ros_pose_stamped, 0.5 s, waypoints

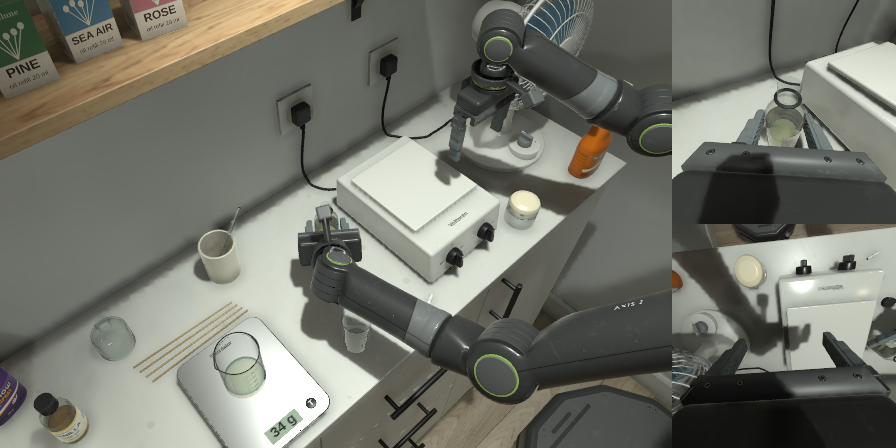R 604 85 191, 0 0 -100, 0 100 0, 110. L 723 353 46, 72 -52 -45, -59 -81 0, 55. Camera 196 775 868, 49 -41 -77, -66 -75 -1
right_pose: {position: {x: 0.6037, y: 0.0848, z: 0.1910}, orientation: {x: 0.000, y: -1.000, z: 0.001, w: 0.001}}
right_gripper: {position: 0.1100}
left_pose: {position: {x: 0.7233, y: 0.3527, z: 0.0464}, orientation: {x: 0.810, y: -0.264, z: 0.498, w: 0.161}}
left_gripper: {position: 0.0546}

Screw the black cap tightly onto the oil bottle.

right_pose: {position: {x: 0.6041, y: 0.0849, z: 0.1909}, orientation: {x: 0.000, y: -1.000, z: 0.000, w: 0.001}}
left_pose: {position: {x: 0.7204, y: 0.3555, z: 0.0513}, orientation: {x: 0.812, y: -0.265, z: 0.495, w: 0.159}}
left_gripper: {position: 0.0719}
